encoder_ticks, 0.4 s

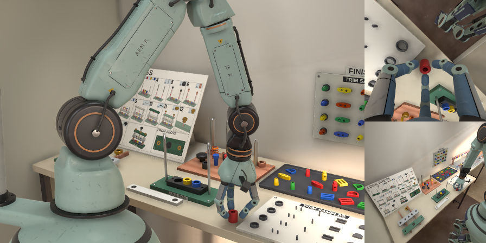R joints 47 29 131 27 20 -159, 229 -245 31, 1 9 -100, 7 99 9, 32, tips 0 -24 147, 21 12 146, -21 12 146. Torso joints 288. Base. Camera -826 -505 610, 89 33 -30, 34 -94 -3
2582,2376,3543,2355,2281,243,32,0,-24,147,21,12,146,-21,12,146,288,0,0,2048

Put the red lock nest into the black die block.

2582,2376,3543,2355,2281,243,8,0,-14,147,14,8,147,-15,8,146,288,0,0,2048
